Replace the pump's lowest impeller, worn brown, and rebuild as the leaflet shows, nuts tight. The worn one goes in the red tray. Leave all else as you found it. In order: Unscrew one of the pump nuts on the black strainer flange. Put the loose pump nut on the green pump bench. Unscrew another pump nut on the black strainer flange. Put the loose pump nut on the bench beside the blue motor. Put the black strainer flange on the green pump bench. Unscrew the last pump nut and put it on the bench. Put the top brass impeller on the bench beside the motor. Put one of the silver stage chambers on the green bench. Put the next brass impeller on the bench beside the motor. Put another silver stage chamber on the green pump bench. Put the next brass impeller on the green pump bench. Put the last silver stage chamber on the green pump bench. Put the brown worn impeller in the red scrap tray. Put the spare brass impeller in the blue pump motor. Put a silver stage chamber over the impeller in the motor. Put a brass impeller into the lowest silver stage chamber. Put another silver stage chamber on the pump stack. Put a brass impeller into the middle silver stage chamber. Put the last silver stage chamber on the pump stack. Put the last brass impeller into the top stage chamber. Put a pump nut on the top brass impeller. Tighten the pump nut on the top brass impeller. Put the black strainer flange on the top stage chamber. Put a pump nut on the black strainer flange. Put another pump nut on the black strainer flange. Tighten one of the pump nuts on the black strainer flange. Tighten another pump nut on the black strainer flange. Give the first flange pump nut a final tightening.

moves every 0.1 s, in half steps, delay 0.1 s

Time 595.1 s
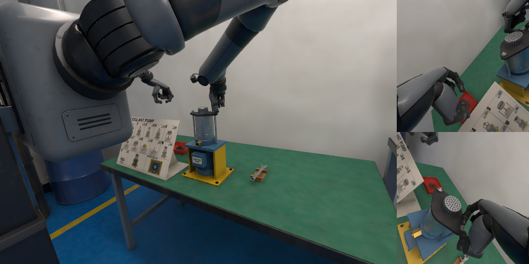C516 R516537452501600499504501600002t516532607i525559609m506543569r487540562e538456347 L452527493500600500420500440006t518469608i525438609m506457574r487460567e346499457

R500498504501442503500t501501499i500498498
R499498502502448501500t502504498i500496497m500500498r500501498e515538502
R499500502500468500500t502507496i500493496m500500497r500500497
Rt501506497i499495498
Rt501507497i500494497m500500497r500500497
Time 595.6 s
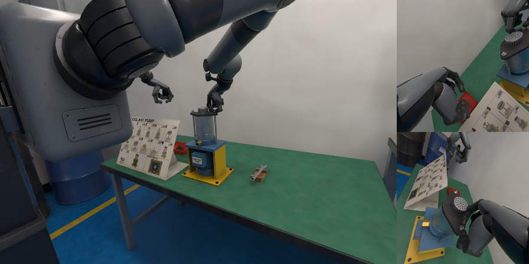C516 R516537453500600500463500593001t518534607i525557608m506544573r487540564e539458348 L452527493500600500420500440006t518469608i525438609m506457574r487460567e346499457

R497502501500500500500m500500497r500500497
Ri500493497m500500497r500500497
R498502499500504500500m500500497r500500497
R500502500498526499500e485466505
R501504498498548499500m500500497r500501497e483460501
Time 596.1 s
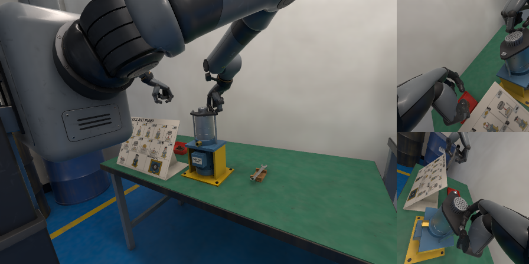C516 R516537453500600500466500594001t517534607i525557608m506544568r487540560e539458348 L452527493500600500420500440006t518469608i525438609m506457574r487460567e346499457

R501504498500558500500e497490493
R501504498500562500500m500500497
R502502497501574498500r500501499
R501502498503586499500
R499502497503598499500m500501499r500501499
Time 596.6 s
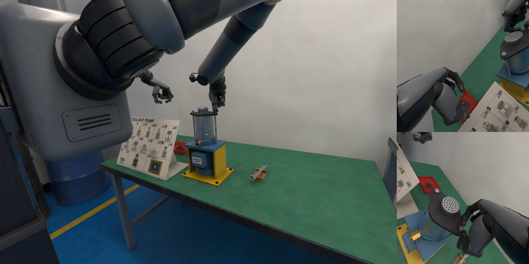C516 R516537452500600499525501597001t517533607i525557608m506544564r487542557e537455348 L452527493500600500420500440006t518469608i525438609m506457574r487460567e346499457

R499502497501608498500e476498565
R498502499501616498500
R498502499501618498500e454498591
R496500500501616498500
R494500501501614498500t502507498r500501500e445514586
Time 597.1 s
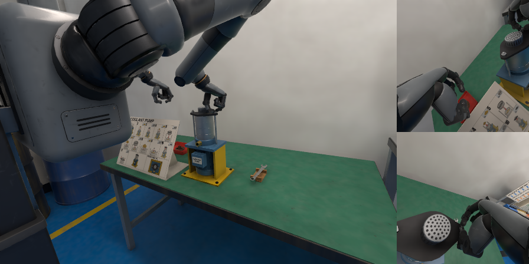C516 R515537451499600500596501528001t516533607i525557609m506545564r486542556e530455365 L452527493500600500420500440006t518469608i525438609m506457574r487460567e346499457

R496500502501586498500t501503499i500497498
R499500502498542499500t501500500i500500499r500499500
R501500503498482499500t500498500i500501500r500499500
R503502502500426500500t500497500i500502500
R507502500500396500500t500497500e547482428
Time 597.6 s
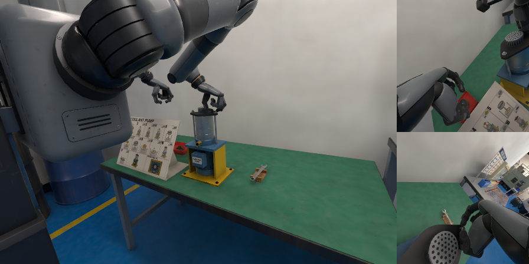C516 R515537452500600500600500495002t516533607i525558608m506545564r487542556e523458376 L452527493500600500420500440006t518469608i525438609m506457574r487460567e346499457

R506500499500386500500
R503498502500384500500e546494409
R502502504499384502500
R501500506501390503500t501501500i500502500m500499505r500499504e530504424
R501500503502398501500m500499507r500499505
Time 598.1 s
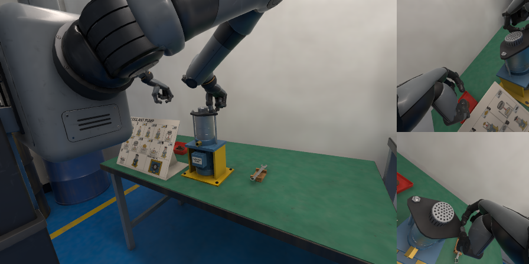C516 R516538452500600498553501585005t516530607i525559609m506545564r487542557e535456355 L452527493500600500420500440006t518469608i525438609m506457574r487460567e346499457

R501498503502408501500i500497500m500499510r500499510e499478471
R501498503501424503500i500495500m500500507r500499507e484462495
R502496504501436503500
R500498504500442500500t501502500i500499499e505512503
R497498501500448500500t501505499i500497498m500500498r500500498e523548497
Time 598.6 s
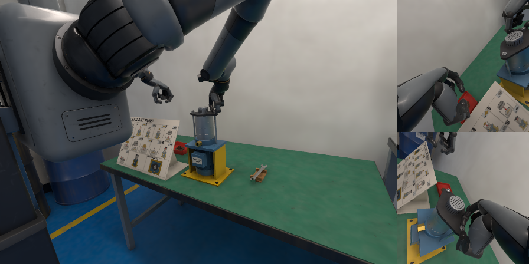C516 R516537453500600500481500598003t517531607i525557609m506544575r487540566e535451349 L452527493500600500420500440006t518469608i525438609m506457574r487460567e346499457

R499500497501468503500t501508497i500496496m500500497r500500497
Ri500496497
R498500499498500499500t501507498i500493497m500500497r500500497
R497500501499508497500m500500497r500500497
R500502500499528497500m500500497
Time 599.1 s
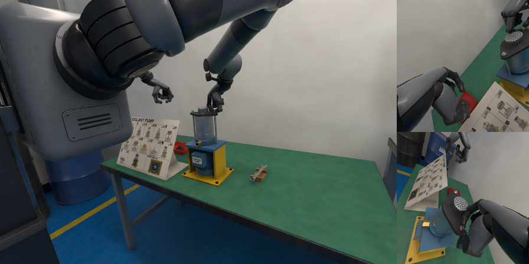C516 R516537453500600500465500594001t517533607i525557609m506544571r487540563e538457348 L452527493500600500420500440006t518469608i525438609m506457574r487460567e346499457

R504502498500548500500m500500497r500500497e490476496
R502502497500556500500m500500497
R501502498501562498500e505508496
R501502498501574498500i499493495m500500497r500501498
R501502498503586499500
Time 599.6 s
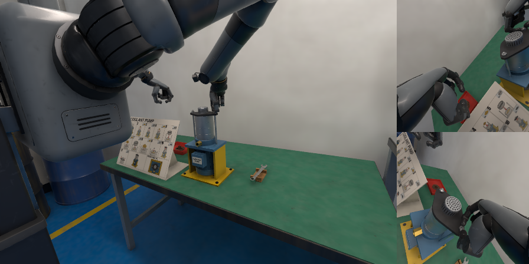C516 R516537452500600499511501599000t517533607i525557609m506544566r487540559e537454347 L452527493500600500420500440006t518469608i525438609m506457574r487460567e346499457

R499502497503598499500e487502544
R499502497503608499500m500501498r500501499
R498502499501612498500e462494582
R498500499501614498500
R497500501501616498500e447504590
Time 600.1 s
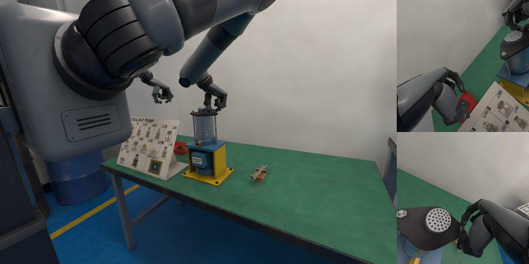C516 R516537451499600500588501548001t517533607i525557608m506545563r487542557e533455360 L452527493500600500420500440006t518469608i525438609m506457574r487460567e346499457

R497500501501614498500i500494496r500501499
R494500501499584497500t501503499i500497499
R497500501498542499500t501500500i500500501r500499500
R501500503500482500500t500498500i500501500r500499501
R505502503501426498500t500497500i500502500e531484453
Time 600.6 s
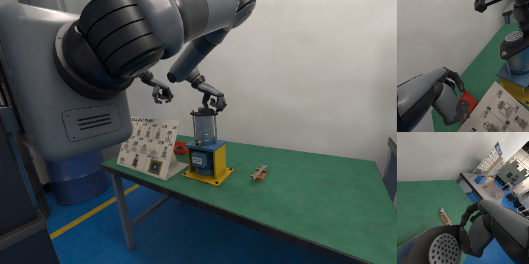C516 R515537451499600500598501481001t516533607i525557609m506545563r487542557e523458377 L452527493500600500420500440006t518469608i525438609m506457574r487460567e346499457

R506502501501394498500
R504500500500386500500e550488415
R504500500499384502500
R503500502499384502500e540504412
R502502504502390501500
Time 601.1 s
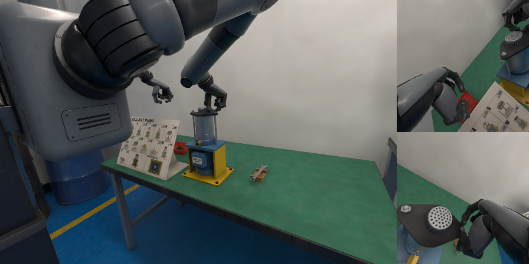C516 R516538452500600499570501572005t516530607i525559609m506545563r487542557e534455359 L452527493500600500420500440006t518469608i525438609m506457574r487460567e346499457

R500498504502398501500t500501500i500502500m500499504r500499503e516496447
R501498503501408503500t501502500i500497500m500499512r500498509e497472475
R500498504501424503500i500495500e483462497
R501498506502438501500i500499500r500500506
R501498503500444500500t501504499i500499498m500500501r500501501e503508502
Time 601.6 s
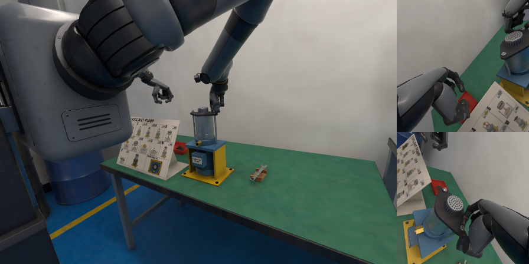C516 R516538453500600499492501600003t517532607i525558609m506544574r487540565e536452348 L452527493500600500420500440006t518469608i525438609m506457574r487460567e346499457

R499498502500448500500t501507498i500497497m500500497r500500498e523546497
R498500499501466503500t501508497i500495497r500500497
R500500500501486503500t501506497i500496498m500500497r500500497
Rt501507497i500494497m500500497r500500497
Rm500500497r500500497
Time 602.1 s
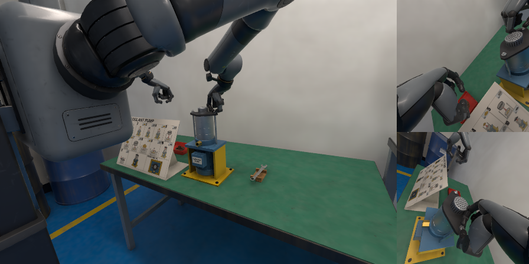C516 R516537453499600501463499593000t517534607i525558608m506544571r487540563e538458348 L453527493500600500420500440006t518469608i525438609m506457574r487460567e346499457

R497502501499502497500m500500497r500500497
R500502500499522497500m500500497r500500497e485468505
R501502498499544497500
R501502498498554499500m500500497r500501498e493482496
R501502498500556500500
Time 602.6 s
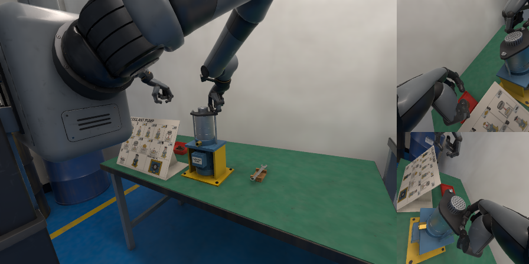C516 R516537453500600500483500599000t517534607i525558608m506544567r487540559e536452349 L452527493500600500420500440006t518469608i525438609m506457574r487460567e346499457

R501502498502568501500
R501502498503584499500m500501498r500501499
R501502498501596498500
R498502499501606498500e481500558
R498500499501612498500
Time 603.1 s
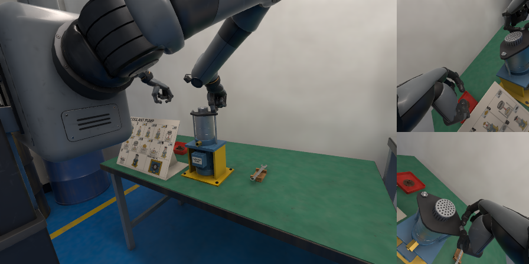C516 R516537452499600499555501584001t517534607i525557608m506545564r487542557e536455351 L452527493500600500420500440006t518469608i525438609m506457574r487460567e346499457

R498500499501616498500e456496588
R497500501501616498500
R497500501501616498500e444512588
R497500501499598497500t502504499i500496498
R497500501499556497500t501501500i500499500
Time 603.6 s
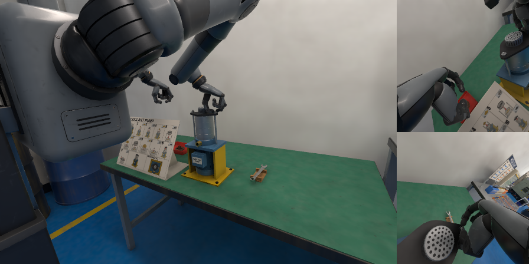C516 R515538451499600501600501493001t516534607i525557608m506545563r487542557e525455372 L452527493500600500420500440006t518469608i525438609m506457574r487460567e346499457

R501500503498502499500t500499500i500501500
R505500503500442500500t500498500i500502500
R506500501500400500500t500498500e544482433
R506500499500386500500
R504500500500384500500e550496411
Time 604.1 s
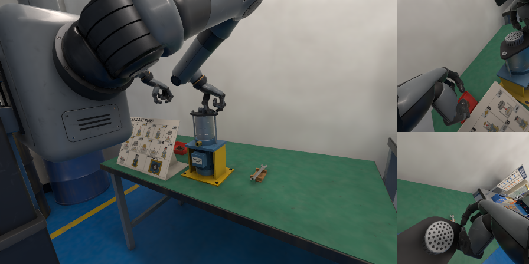C516 R515537452500600499596500530004t516531607i525559608m506545563r487542557e527455370 L452527493501600500420500440006t518469608i525438609m506457574r487460567e346499457

R503502502500384500500
R502502504501386503500e534506422
R502502504501396503500
R500498504502404501500t501501501i500499501m500499508r500498507e504484467
R501498503502420501500i500496501m500499512r500498510e485464493
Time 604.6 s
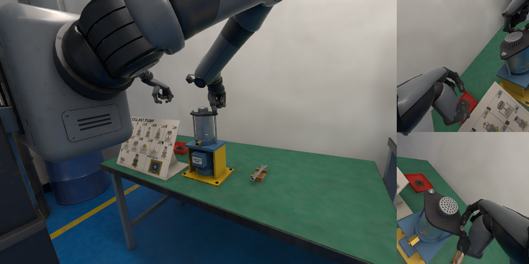C516 R516538452500600499524501597004t516531607i525559608m506545564r487542557e537455350 L452527493500600500420500440006t518469608i525438609m506457574r487460567e346499457

R501498503501436503500t501502500i500499500r500499508
R500498504499444502500t501505498i500497498m500500503r500500502e496496507
R498500503500446500500t501508497i500495496m500500497r500500497e519540500
R497500501500458500500t501509497
R500500500i499495498m500500497r500500497
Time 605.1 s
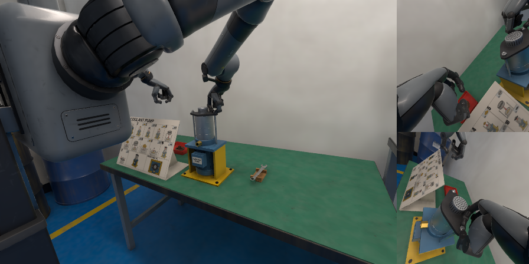C516 R516538453500600500468500595001t517533607i525557608m506544572r487540564e536453349 L452527493500600500420500440006t518469608i525438609m506457574r487460567e346499457

Rm500500497r500500497
R497500501500502500500m500500497
R500502500500516500500m500500497r500500497
R501502498498538499500e488472500
R501502498498552499500i500494496m500500497r500501497e495484492
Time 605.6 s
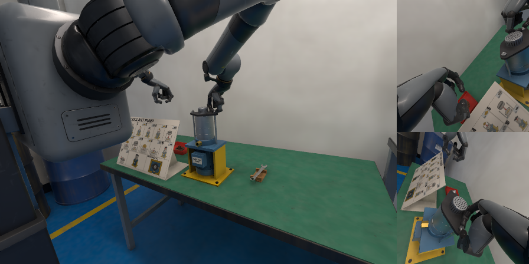C516 R516537453500600500472500596000t516534608i525557609m506544568r487540560e537455349 L452527493500600500420500440006t518469608i525438609m506457574r487460567e346499457

R501504498501556498500e510516487
R501502498503566499500
R501502498503580499500m500501498r500501499
R501502498501590498500
R498502499501602498500
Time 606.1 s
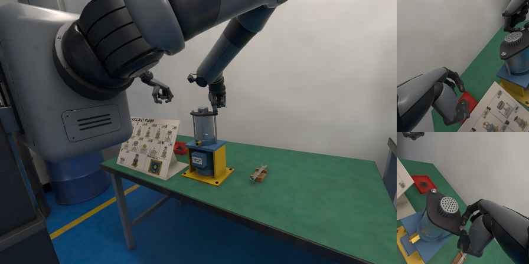C516 R516537452500600500534500594000t516534607i525558608m506544564r487542557e538456348 L452527493500600500420500440006t518469608i525438609m506457574r487460567e346499457

R498502499501610498500e471496574
R498500499503614499500
R497500501501616498500e452500590
R497500501501616498500
R496500502499606497500t503506498i500495497r500501500
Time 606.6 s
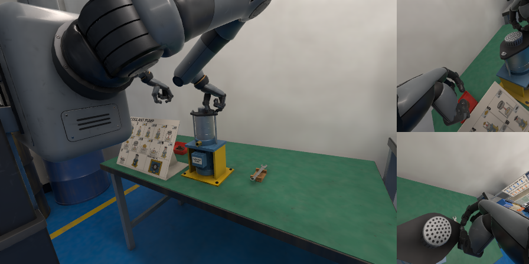C516 R515538451499600500598501519001t515534607i525557608m506545564r487542557e530457367 L452527493500600500420500440006t518469608i525438609m506457574r487460567e346499457

R496500502499568497500t501502499i500498499e465512549
R499500502501520498500t500499500i500501500r500499500
R503500502500458500500t500498500i500501500r500499500
R505500503498410499500t500497500i500502500
R506500501500388500500e546482421
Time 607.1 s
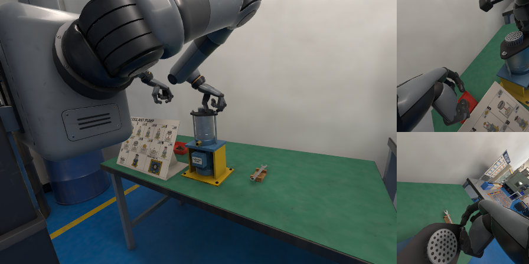C516 R515538452500600500600500502002t515533607i525559608m506545564r487542557e525458374 L452527493500600500420500440006t518469608i525438609m506457574r487460567e346499457

R506502499500384500500
R504500500500384500500
R502500504499384502500e538506415
R502500504501392503500t501501500i500501500m500499503r500499503
R501500503501402503500m500499504r500499504e508488456
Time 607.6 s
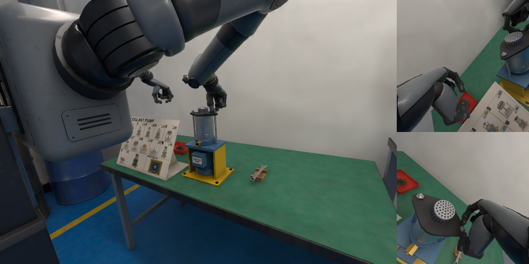C516 R516538452500600499546501589005t515531607i525560608m506545564r487542557e537457353 L452527493500600500420500440006t518469608i525438609m506457574r487460567e346499457

R501500503502414501500t502502500i500496500m500499511r500499509e489464484
R501498503502430501500t501501500
R500498504500440500500t501500500
R500500504499444502500t501502499i500500499m500501501e512530503
R499500502501454503500t501505498i500498498m500500498r500500498
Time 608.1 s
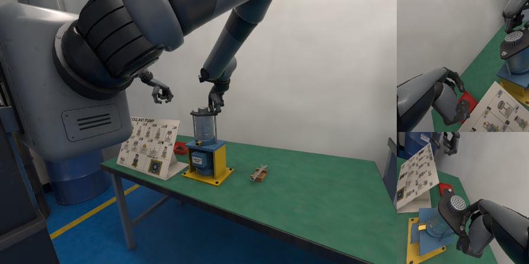C516 R515538453501600500477500597003t517531607i525557609m506543575r487540566e536452349 L452527493500600500420500440006t518469608i525438609m506457574r487460567e346499457

R501500498502476501500t501509497i500496497m500500497r500500497
R498500499500492500500i500495497m500500497
Rm500500497r500500497
R496500500i500494497m500500497r500500497
R497500498498510499500t501510496i499490495m500500497
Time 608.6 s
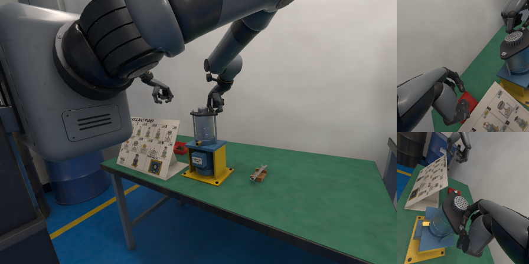C516 R516538453499600500463500593000t517534607i525558608m506544571r487540562e538458348 L452527493500600500420500440006t518469608i525438609m506457574r487460567e346499457

R498500499499534497500t503516492i499485491m500500497r500500497
R499502497499552497500i499484490m500500497e488470497
R499502497501556498500t504518491i499484490m500500497r500501497e501496491
R499502497502564501500m500500497
R499502497502578501500
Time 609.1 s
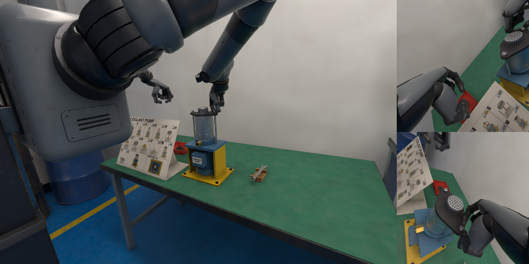C516 R516538452500600499500501600000t516534607i525557609m506544566r487541558e537454348 L452527493500600500420500440006t518469608i525438609m506457574r487460567e346499457

R499502497501590498500i499483489m500501498r500501499
R498502499501602498500e486502550
R498502499503610499500
R498500499503616499500e460496584
R496500500501616498500
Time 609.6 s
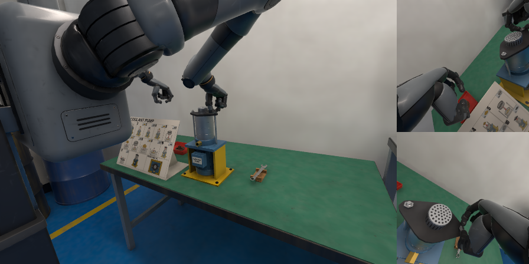C516 R516538451499600500579501561001t516534608i525557609m506545564r487542557e535456357 L452527493500600500420500440006t518469608i525438609m506457574r487460567e346499457

R496500502499616497500e446508591
R496500502501610498500t504515493i499487491r500501500
R496500502501574498500t502506498i500495497
R498500503500526500500t501499500i500501500r500499500
R502500504500464500500t501498500i500501500r500499500
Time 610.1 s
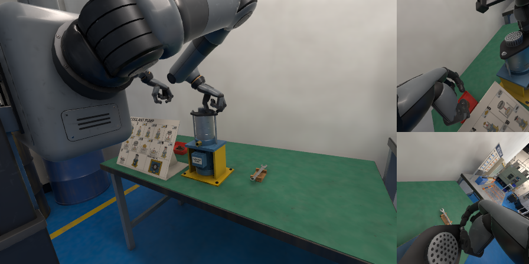C516 R515538451500600500598500479000t514534608i525557609m506545564r486543557e523458376 L452527493500600500420500440006t518469608i525438609m506457574r487460567e346499457

R505500503500412500500t501497500i500502500e534480444
R506500501500390500500t500497500i500503500
R504500500500384500500t500498500e549492413
R503502502500384500500t500498500
R502502504501384503500e538506415
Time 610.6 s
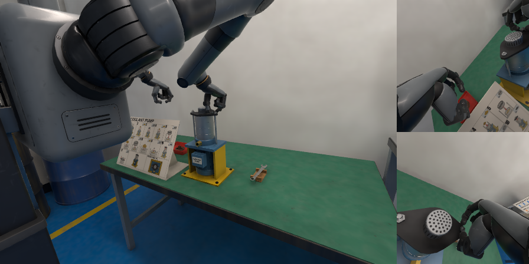C516 R515538452500600499580500560006t515530608i525561609m506545564r487542557e532456362 L452527493501600500420500440006t518469608i525438609m506457574r487460567e346499457

R502500504501392503500t501500500m500500501
R501500503502402501500e511492455
R501500503502414501500t502506500i500495500m500499511r500498510e492470483
R501500503499428502500
R501500503499440502500i500495500
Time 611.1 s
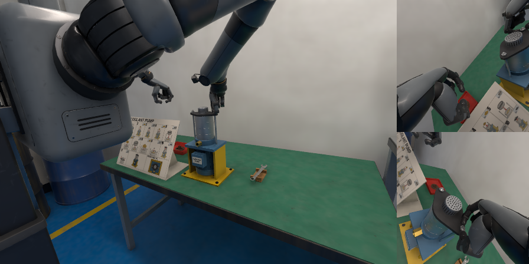C516 R516538452500600499500501600002t517532608i525559609m506543570r487540562e536453348 L452527493500600500420500440006t518469608i525438609m506457574r487460567e346499457

R500500504500446500500t501504498i500495497m500500502r500501502e510520504
R499500502502452501500t502511494i499490493m500500497r500500498e523548497
R500500500501472503500t503518490i499485489r500500497
R500500500500492500500m500500497r500500497
R498500499499502497500t503518491i499483489m500500497r500500497
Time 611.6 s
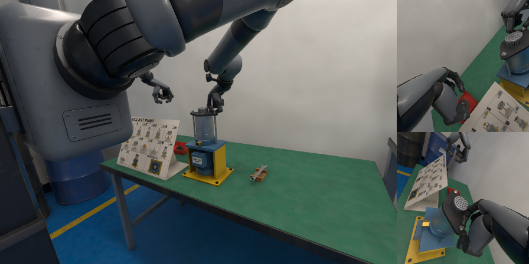C516 R516538453499600500463499593000t517534607i525557609m506544572r487540564e538457348 L453527493500600500420500440006t518469608i525438609m506457574r487460567e346499457

R498500499499510497500m500500497r500500497
R501502498498532499500m500500497r500500497
R501502498500550500500m500500497r500500497e492480498
R501502498500558500500
R501502498502564501500t504518490m500500497r500501497
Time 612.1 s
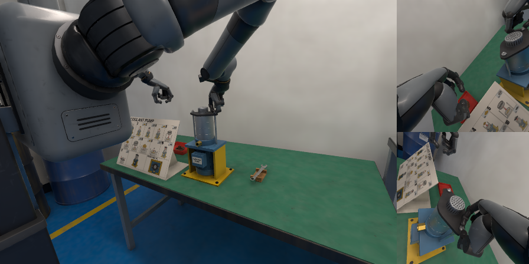C516 R516538453500600499489501599000t516534608i525557609m506544567r487540560e537454348 L452527493500600500420500440006t518469608i525438609m506457574r487460567e346499457

R501502498503576499500
R499502497501588498500
R499502497501600498500i499483488m500501498r500501499
R498502499501610498500e473498570
R498500499503614499500e460492584
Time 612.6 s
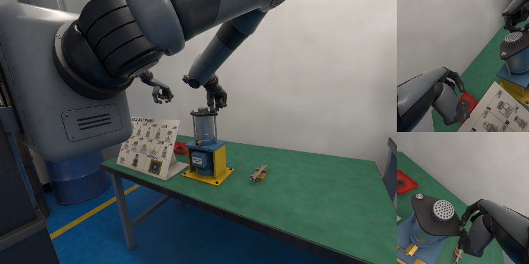C516 R516538452500600500564501577000t515534608i525557609m506544564r487542557e536456353 L452527493500600500420500440006t518469608i525438609m506457574r487460567e346499457

R498500499501614498500
R497500501501614498500e448508588
R496500502501612498500t505516492i499485490r500501500
R496500502501578498500t502507497i499493496
Rt501499500i500501500r500499500
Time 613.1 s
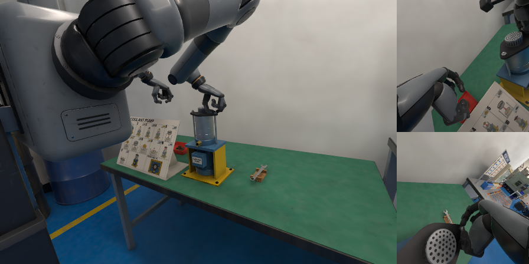C516 R515538451500600500599500485000t514534607i525557610m506545563r486542557e524457375 L452527493500600500420500440006t518469608i525438609m506457574r487460567e346499457

R501500503500470500500t501498500r500499500
R503500502500416500500t501497500i500502500e532480447
R506500501500390500500t501497500i500503500
R506500501500386500500t500497500e549490413
R504500500500384500500t500498500
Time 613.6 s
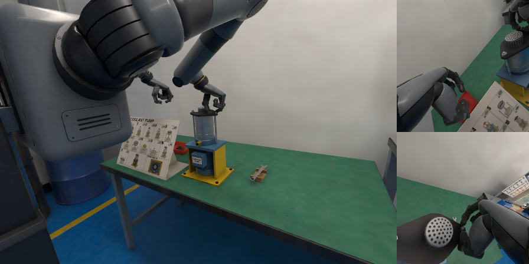C516 R515538452500600500592500540005t515531607i525560610m506545563r487542557e529456367 L452527493501600500420500440006t518469608i525438609m506457574r487460567e346499457

R502500504499384502500e541506415
R502500504499392502500t501500500i500501500m500500502r500500502
R501502503501400503500t501501500e512492453
R501502503501412503500t503505500i500495499m500499511r500499510e492470479
R499500502501428503500t502505500e483464501
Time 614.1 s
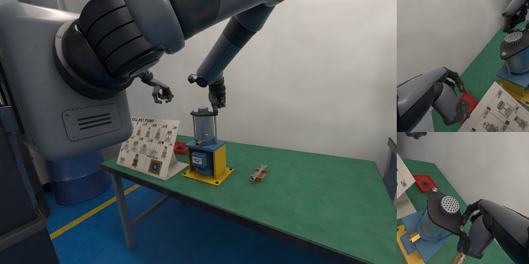C516 R516538452500600499515501599006t515530607i525561609m506545565r487542559e537455349 L452527493500600500420500440006t518469608i525438609m506457574r487460567e346499457

R500500504502440501500t502505500
R500500504500444500500t501501499i500498499e508518502
R497500501500450500500t502508496i500493495m500500498r500500498e523550497
R500502500499470502500t502515492i499487492m500500497r500500497
Ri499487491m500500497
